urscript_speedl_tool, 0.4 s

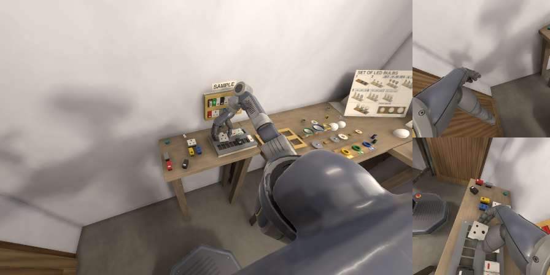R 87 493 503, 15 95 -27, -99 12 -13, 40, tips 15 19 124, 24 74 125, 6 74 125, -10 43 56, -22 41 51. L -467 271 29, 0 100 0, 57 0 -82, 96, tips 15 12 123, 21 -106 124, 4 -106 125, -13 -107 122, -28 -104 102. Base. Head -35 45. Camera 586, 0 70 71, 100 0 0

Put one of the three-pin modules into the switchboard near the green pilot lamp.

speedl(in_tool([0.001, -0.032, 0.051, 0.15, -0.06, -0.41]), a=5) # right
rq_move(187) # right
set_thumb([0.000, 0.000, 0.000]) # right
set_index([0.000, 0.000, 0.000]) # right
set_middle([0.000, 0.000, 0.000]) # right
set_ring([0.000, 0.000, 0.000]) # right
set_little([0.000, 0.000, 0.000]) # right
speedl(in_tool([0.001, 0.000, 0.000, 0.00, 0.00, 0.00]), a=5) # left
rq_move(0) # left
set_thumb([0.000, 0.000, 0.000]) # left
set_index([0.000, 0.000, 0.000]) # left
set_middle([0.000, 0.000, 0.000]) # left
set_ring([0.000, 0.000, 0.000]) # left
set_little([0.000, 0.000, 0.000]) # left
set_base([0.000, 0.000, 0.000])
set_head([0.00, 0.00])
